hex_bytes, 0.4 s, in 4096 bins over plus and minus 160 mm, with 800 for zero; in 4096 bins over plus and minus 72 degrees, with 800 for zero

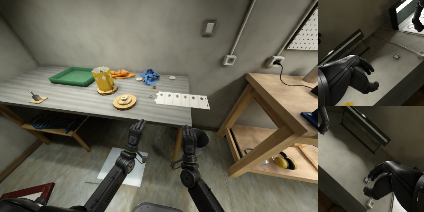R 130 456 321, 8 12 99, -8 -99 12, 24, tips 13 24 103, 19 61 105, 5 61 104, -8 34 55, -18 33 49. L -81 456 356, 30 10 95, -12 99 -7, 28, tips 13 -22 104, 19 -62 105, 5 -62 104, -8 -34 55, -18 -33 49. Base. Head 9 42. Camera 1289, 0 67 74, 100 0 0

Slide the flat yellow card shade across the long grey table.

67071D76A72366E84AF9D81394C7AF7F37517E28007667D78018007F07F38037DB7E28A37798D96657B6F4C81369F7A97F38C77E48008B57D78017F77DC7F78007DB800800800800800
